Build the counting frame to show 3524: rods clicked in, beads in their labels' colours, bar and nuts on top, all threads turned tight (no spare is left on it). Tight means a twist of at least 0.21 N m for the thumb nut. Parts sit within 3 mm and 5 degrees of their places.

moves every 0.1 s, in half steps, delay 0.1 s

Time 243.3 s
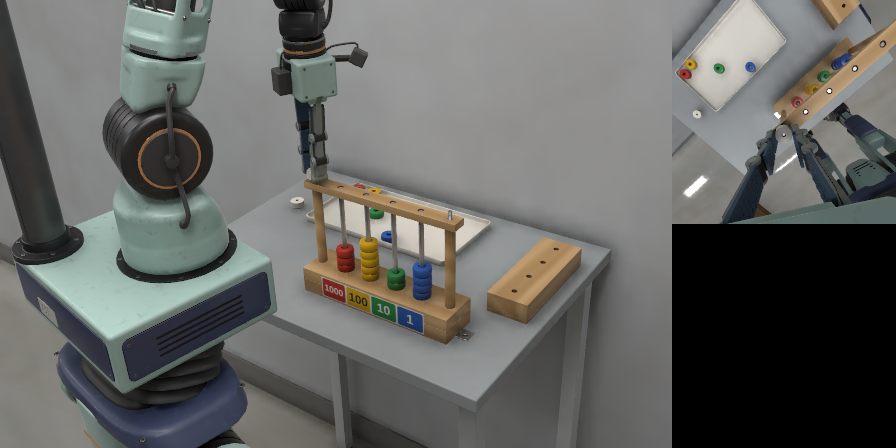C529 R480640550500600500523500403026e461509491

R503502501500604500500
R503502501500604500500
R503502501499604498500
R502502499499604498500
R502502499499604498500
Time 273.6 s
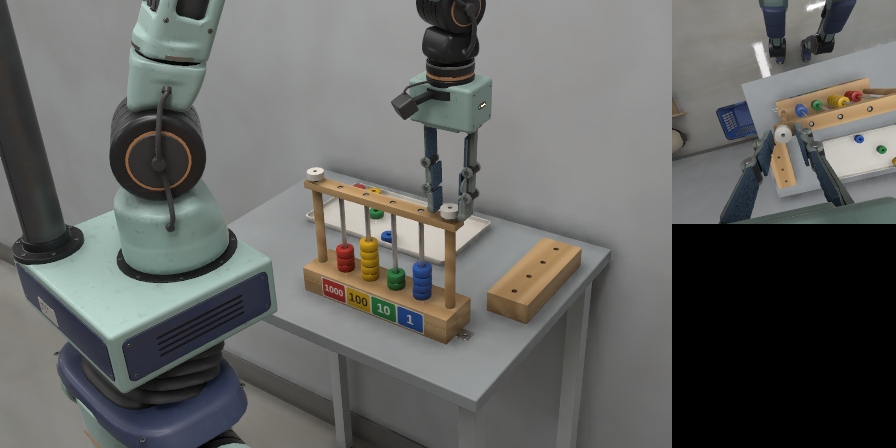C529 R530640512500600500421500561037e472511482

R500500500500434500500
R500500500500408500500e508502482
R502500499500400500500
R502500499500398500500
R500500500500396500500
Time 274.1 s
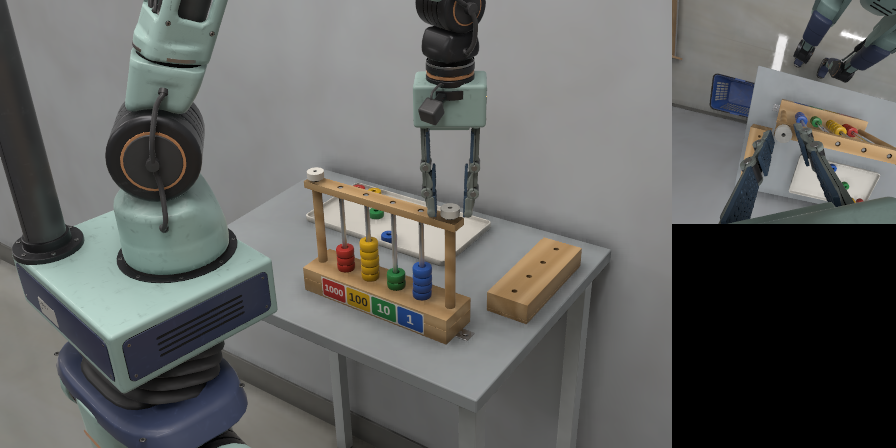C529 R530640512500600500400500495037e474511478

R499500498500398500500
R500500500500396500500
R500500500500398500500e511504478
R500500500501398502500
R500500500501398502500
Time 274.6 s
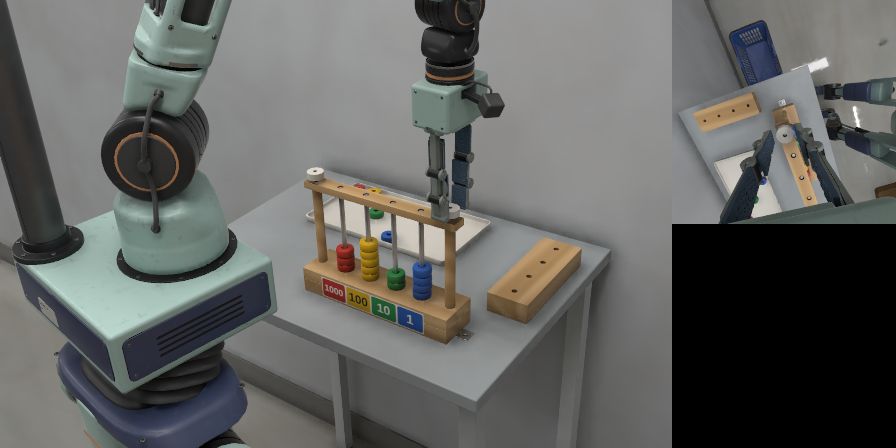C529 R530640512500600500449500414037e476512473

R500500500500398500500
R500500500500398500500
R500500500500398500500e514508475
R500500500500398500500
R500500500500398500500
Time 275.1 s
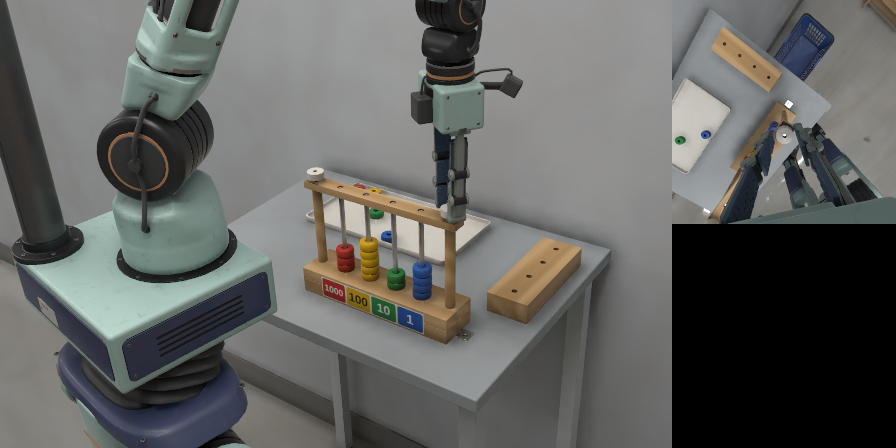C529 R530640512500600500542500409037e479514467

R500500500500398500500
R500500500500398500500e519514465
R500500500500398500500
R502500499501398502500
R500500500501398502500
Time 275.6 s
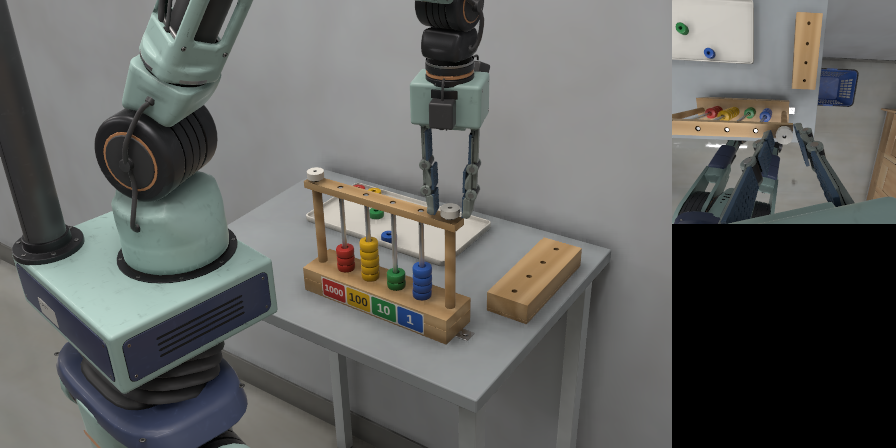C529 R530640512500600500599500484037e484517459

R500500500500398500500
R500500500500398500500e526524459
R500500500500398500500
R502502499502396499500
R500502500502398499500
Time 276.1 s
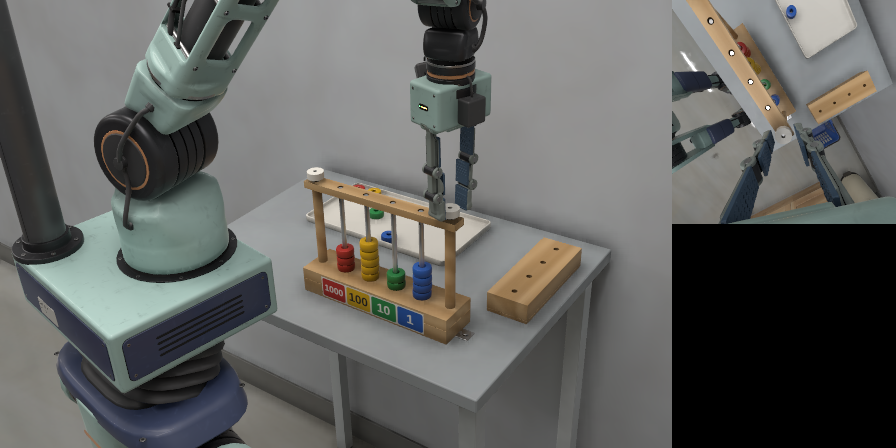C529 R530640512500600500569500573037e491524448

R500500500500398500500e528538460
R500500500500398500500
R500500500500398500500
R500500500499398498500e528544467
R500500500499420498500
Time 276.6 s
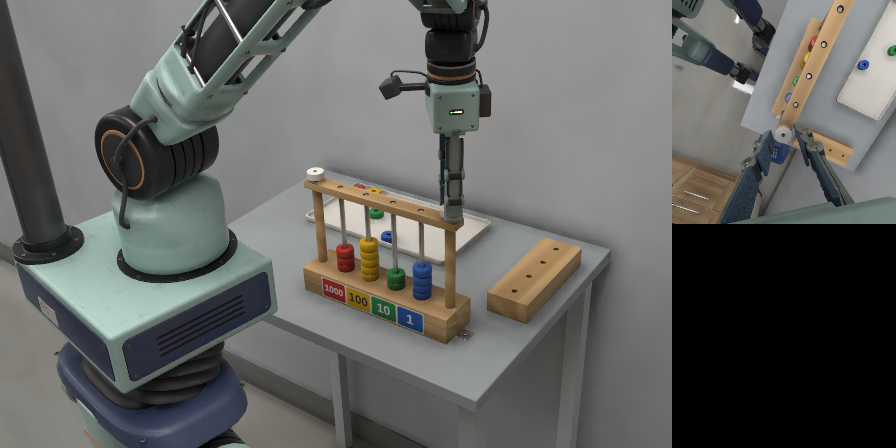C529 R530640512500600500478500598037e498535438

R500500500500464500500
hold
R500500500500500500500
R500502500500500500478
hold
